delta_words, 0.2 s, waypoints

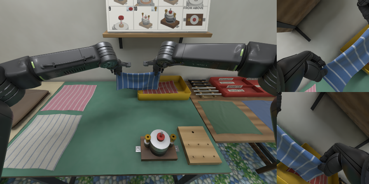R 93 290 503, 0 98 20, -1 -20 98, 0, tips 12 30 103, 18 39 104, 4 40 103, -10 39 102, -23 40 92. L -104 290 492, 0 98 21, 1 21 -98, 0, tips 15 -38 101, 20 -51 106, 3 -49 105, -10 -45 103, -24 -45 92. Base. Head 0 40. Camera 473, 0 65 76, 100 0 0

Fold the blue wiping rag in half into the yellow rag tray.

R right 1 up 1 near 1 tipaway 0t504524489i497485492m501495498r500500500l500500500 L right 1 up 1 near 1 tipaway 0t501481490i497517493m501507496r500500500l500500500 B500443499 E500500
